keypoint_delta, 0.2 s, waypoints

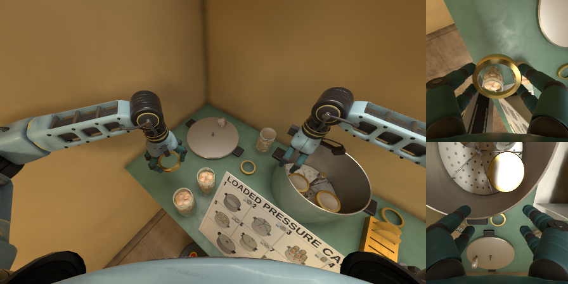R 271 454 275, 0 100 0, -62 0 -79, 76, tips 18 -46 131, 19 46 131, -19 46 131, -19 -46 131. L -148 457 265, 0 100 0, 85 0 53, 60, tips 19 38 130, 19 -38 131, -19 -39 131, -19 38 131. Base. Head 0 53. Camera 683, 0 80 60, 100 0 0

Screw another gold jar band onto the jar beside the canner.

R500499498503501505498501498t500500500i500500500m500500500r500499500 L500499499487501491513501507t499482497i500529493m500530493r500471494 B501472439 E499500
